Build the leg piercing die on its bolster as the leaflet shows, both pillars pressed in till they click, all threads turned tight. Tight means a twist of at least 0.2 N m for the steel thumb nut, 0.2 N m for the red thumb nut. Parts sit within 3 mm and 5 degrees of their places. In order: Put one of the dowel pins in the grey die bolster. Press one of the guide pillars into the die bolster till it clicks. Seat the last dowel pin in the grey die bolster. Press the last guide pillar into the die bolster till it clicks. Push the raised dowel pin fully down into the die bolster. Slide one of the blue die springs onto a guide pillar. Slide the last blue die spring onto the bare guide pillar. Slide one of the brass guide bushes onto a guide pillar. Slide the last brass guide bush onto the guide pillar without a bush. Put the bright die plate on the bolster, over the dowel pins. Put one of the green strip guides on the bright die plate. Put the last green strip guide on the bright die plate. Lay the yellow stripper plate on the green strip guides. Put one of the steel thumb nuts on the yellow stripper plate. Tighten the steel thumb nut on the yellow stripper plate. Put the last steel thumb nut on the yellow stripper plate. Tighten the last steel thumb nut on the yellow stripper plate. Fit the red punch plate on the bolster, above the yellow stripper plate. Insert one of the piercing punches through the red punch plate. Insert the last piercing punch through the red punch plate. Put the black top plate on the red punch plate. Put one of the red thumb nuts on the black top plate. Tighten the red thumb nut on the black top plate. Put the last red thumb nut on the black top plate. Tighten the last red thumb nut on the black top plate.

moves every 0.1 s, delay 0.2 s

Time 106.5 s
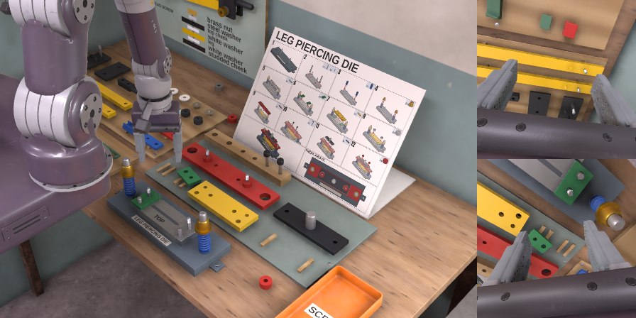C538 R458708518500600500400500504067e448587491 L370699626500600499430501571094e368590580

R512504515501519499500
R512506514501518500500
R512509512500518500500
R511511511500518499500
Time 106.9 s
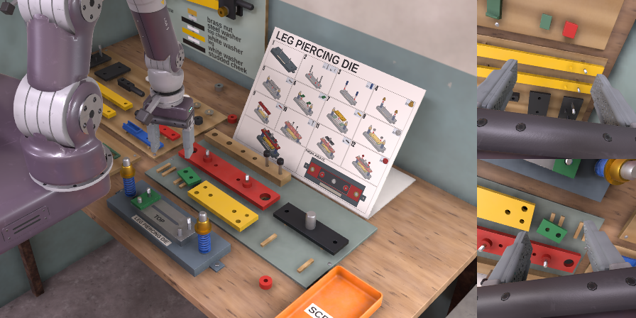C538 R463709525500600500405500533067e451590494 L370699626500600499430501571094e368590580

R509513510501518499500
R507515509501519500500
R506517507501519500500
R505518505501519500500
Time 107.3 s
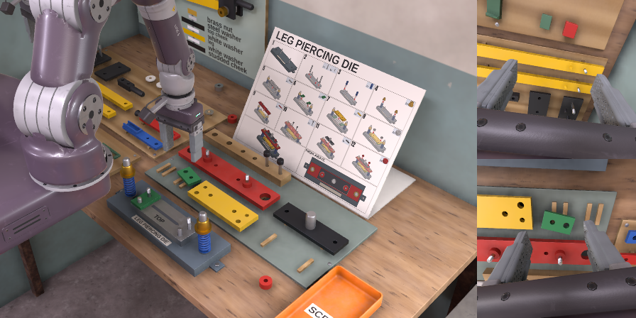C538 R468715530500600500418500558067e454596498 L370699626500600499430501571094e368590580

R504518504501518500500
R503518502500517499500
R501516500500515499500
R500509499501509500500
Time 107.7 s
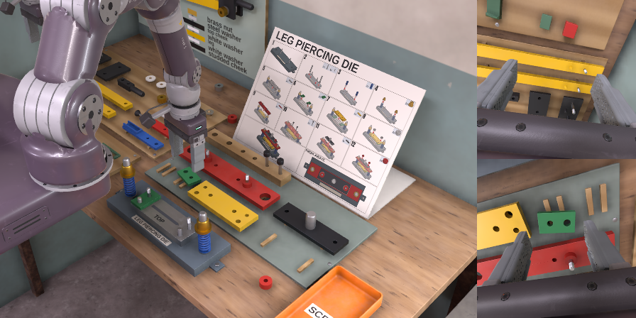C538 R470723533500600500438500579067e457604502 L370699626500600499430501571094e368590579

hold
hold
hold
hold
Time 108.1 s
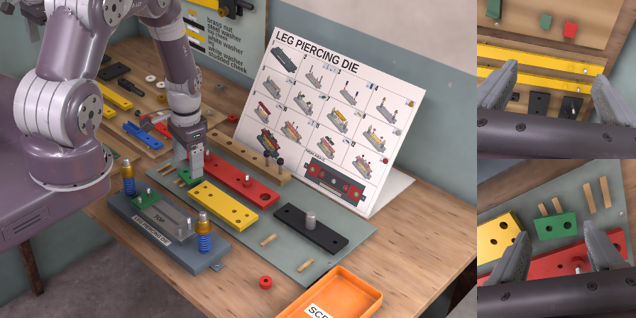C538 R470727533500600500448500585067e457608503 L370699626500600499430501571094e368590579

R500499499500500500494
hold
hold
hold
R500501498
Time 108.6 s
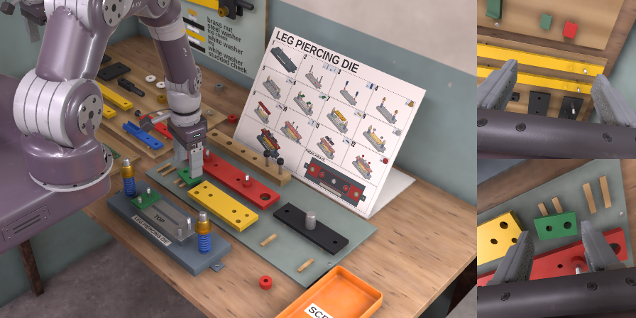C538 R470727533500600500448500585061e457608503 L370699626500600499430501571094e368590579

R500508498
R500515499
R500515499
R500511499
